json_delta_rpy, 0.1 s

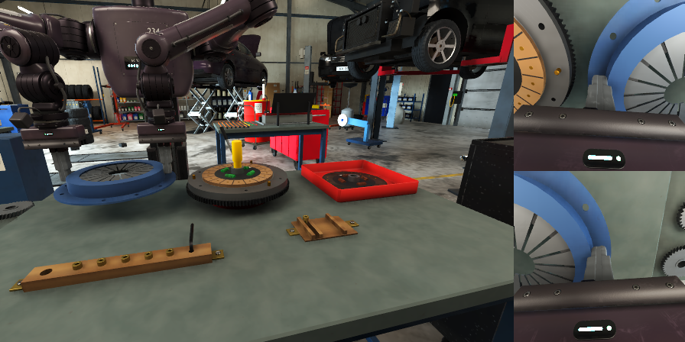R 399 -181 950, -1 0 -100, -1 -100 0, 0. L 399 58 950, -1 0 -100, 0 -100 0, 0. Base. Camera 1070 152 1135, -93 21 -29, 22 97 -1

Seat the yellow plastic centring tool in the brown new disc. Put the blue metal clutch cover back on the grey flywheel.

{"right": {"position": {"x": 0.1, "y": 0.1, "z": 13.0}}, "left": {"position": {"x": 0.9, "y": 0.3, "z": 12.9}}}
